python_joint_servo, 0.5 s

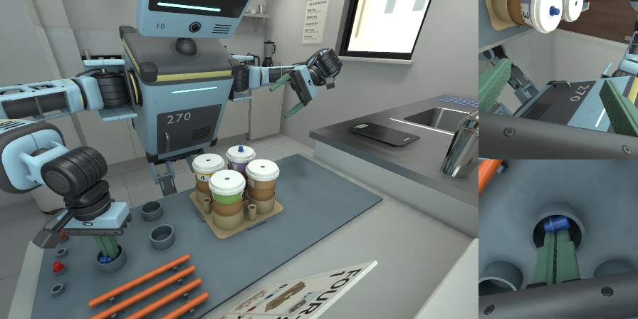R joints 121 68 -104 111 -93 78 -101, 461 -367 40, 0 0 -100, -58 -81 -1, 1. L joints 119 76 -76 119 -35 70 -158, 381 206 276, -16 -83 -54, -23 -50 84, 97. Torso joints 381. Base. Camera 883 -321 446, -71 51 -48, 58 82 1
right.servo_j([2.113, 1.191, -1.813, 1.935, -1.631, 1.367, -1.771])
right.gripper.move(0.001)
left.servo_j([2.068, 1.318, -1.319, 2.081, -0.603, 1.225, -2.754])
left.gripper.move(0.097)
torso.move(0.381)
base.move(0.000, 0.000, 0.000)

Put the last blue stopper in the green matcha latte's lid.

right.servo_j([2.157, 1.201, -1.771, 1.946, -1.587, 1.440, -1.776])
right.gripper.move(0.002)
